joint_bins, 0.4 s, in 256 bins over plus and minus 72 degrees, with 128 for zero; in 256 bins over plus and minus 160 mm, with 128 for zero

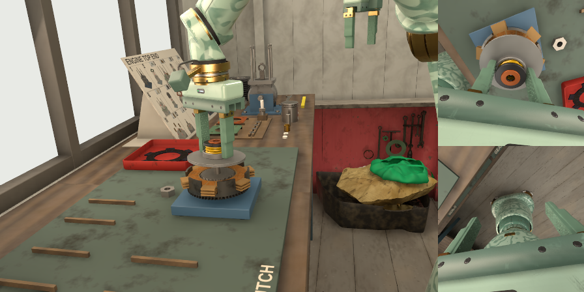R joints 144 25 -98 113 -87 102 -128, 406 -65 1023, 0 0 -100, 0 -100 0, 110. L joints 12 121 -15 115 132 -73 126, 413 467 878, 0 1 -100, 100 -1 0, 49. Torso joints 185. Base. Camera -60 895 1081, 70 -65 -30, -69 -72 -7

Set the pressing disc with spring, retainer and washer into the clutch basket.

128 128 128 128 128 128 128 255 126 127 128 128 126 129 128 92 128 128 128 128
